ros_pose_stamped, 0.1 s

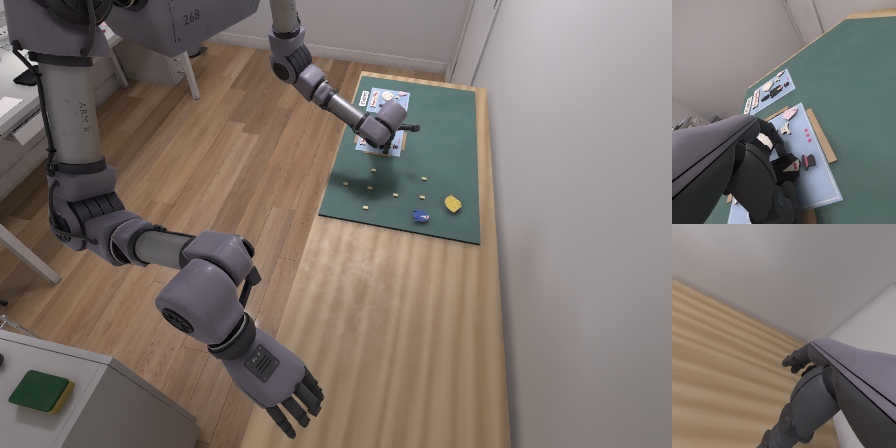R 487 -385 1039, 0 0 -100, 100 0 0, 96, tips 15 -12 123, 26 105 124, 5 106 125, -16 106 122, -40 102 103. L 262 441 828, 0 0 -100, 54 -84 0, 19, tips 16 -22 108, 23 -69 109, 5 -45 63, -12 -43 56, -28 -40 51. Base. Camera 627 -488 1654, -31 53 -79, 84 53 3
right_pose: {position: {x: 0.4869, y: -0.3852, z: 1.0393}, orientation: {x: -0.707, y: -0.707, z: 0.000, w: 0.000}}
right_gripper: {position: 0.0960}
right_thumb: {thumb_x: 0.0150, thumb_y: -0.0121, thumb_z: 0.1231}
right_index: {index_x: 0.0259, index_y: 0.1054, index_z: 0.1244}
right_middle: {middle_x: 0.0050, middle_y: 0.1063, middle_z: 0.1253}
right_ring: {ring_x: -0.0161, ring_y: 0.1062, ring_z: 0.1217}
right_little: {little_x: -0.0397, little_y: 0.1020, little_z: 0.1032}
left_pose: {position: {x: 0.2622, y: 0.4409, z: 0.8276}, orientation: {x: -0.960, y: -0.281, z: -0.002, w: 0.000}}
left_gripper: {position: 0.0195}
left_thumb: {thumb_x: 0.0158, thumb_y: -0.0222, thumb_z: 0.1079}
left_index: {index_x: 0.0229, index_y: -0.0688, index_z: 0.1090}
left_middle: {middle_x: 0.0050, middle_y: -0.0446, middle_z: 0.0633}
left_ring: {ring_x: -0.0118, ring_y: -0.0428, ring_z: 0.0564}
left_little: {little_x: -0.0277, little_y: -0.0401, little_z: 0.0511}
base: {forward: 0.0000, left: 0.0000, turn_left: 0.000}

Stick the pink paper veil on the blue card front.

right_pose: {position: {x: 0.4864, y: -0.3860, z: 1.0396}, orientation: {x: -0.707, y: -0.707, z: 0.000, w: 0.000}}
right_thumb: {thumb_x: 0.0150, thumb_y: -0.0120, thumb_z: 0.1231}
left_pose: {position: {x: 0.2604, y: 0.4395, z: 0.8266}, orientation: {x: -0.960, y: -0.281, z: 0.001, w: -0.002}}
left_gripper: {position: 0.0048}
left_thumb: {thumb_x: 0.0158, thumb_y: -0.0292, thumb_z: 0.1069}
left_index: {index_x: 0.0219, index_y: -0.0618, index_z: 0.1080}
left_middle: {middle_x: 0.0050, middle_y: -0.0446, middle_z: 0.0624}
left_ring: {ring_x: -0.0117, ring_y: -0.0428, ring_z: 0.0554}
left_little: {little_x: -0.0275, little_y: -0.0402, little_z: 0.0510}
base: {forward: -0.0002, left: -0.0001, turn_left: 0.000}
